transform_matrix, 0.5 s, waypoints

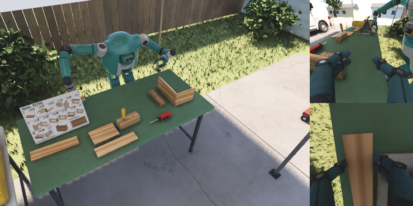R 351 -595 65, -1 15 -99, 100 4 -1, 53, tips 0 -39 145, 12 31 146, -12 31 146. L 361 231 205, 22 -94 -25, -98 -22 -4, 50, tips 0 34 146, 12 -33 147, -12 -33 147. Base. Camera 1852 -788 1359, -60 41 -68, 53 85 5
right matrix: -0.042 0.999 -0.012 0.351 0.987 0.043 0.153 -0.595 0.153 -0.005 -0.988 0.065; gripper: 0.053; thumb: 0.000 -0.039 0.145; index: 0.012 0.031 0.146; middle: -0.012 0.031 0.146
left matrix: 0.015 -0.975 0.220 0.361 -0.254 -0.217 -0.943 0.231 0.967 -0.041 -0.251 0.205; gripper: 0.050; thumb: 0.000 0.034 0.146; index: 0.012 -0.033 0.147; middle: -0.012 -0.033 0.147
base: 0.000 0.000 0.000

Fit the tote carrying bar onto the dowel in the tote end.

right matrix: -0.042 0.999 -0.012 0.351 0.988 0.043 0.148 -0.595 0.148 -0.005 -0.989 0.066; gripper: 0.039; thumb: 0.000 0.004 0.128; index: 0.012 -0.009 0.131; middle: -0.012 0.002 0.136
left matrix: 0.015 -0.975 0.220 0.360 -0.253 -0.217 -0.943 0.231 0.967 -0.042 -0.250 0.205; index: 0.012 -0.034 0.147
base: -0.006 0.031 0.002
